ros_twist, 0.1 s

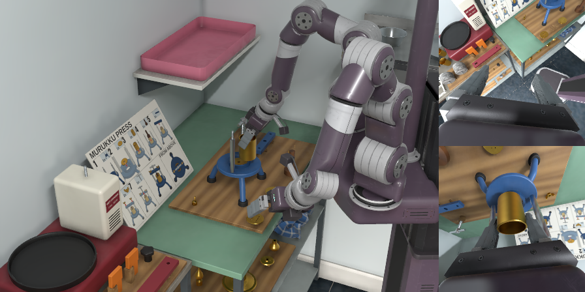R 346 -353 209, 39 -23 -89, 49 87 -1, 57. L 327 242 350, 40 -55 -73, -91 -31 -26, 94. Base. Camera 472 1498 1269, -1 -86 -50, -100 2 0

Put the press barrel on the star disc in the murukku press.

right_twist: {linear: {x: 0.088, y: -0.049, z: -0.001}, angular: {x: 0.00, y: 0.00, z: 0.00}}
right_gripper: {position: 0.047}
left_twist: {linear: {x: 0.002, y: -0.003, z: 0.000}, angular: {x: 0.00, y: 0.00, z: 0.00}}
left_gripper: {position: 0.094}
cmd_vel: {linear: {x: 0.000, y: 0.000}, angular: {z: 0.00}}
